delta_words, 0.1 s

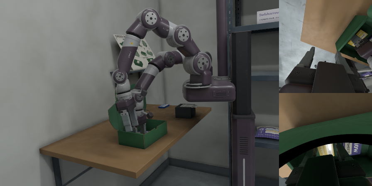R -33 415 1122, 0 100 0, 56 0 83, 64. L -57 297 963, 16 99 -5, 31 0 95, 70. Base. Camera 433, -1 16 99, 100 8 0

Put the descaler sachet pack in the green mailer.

R left 1 up 33 L right 0 tipaway 0 B500500500
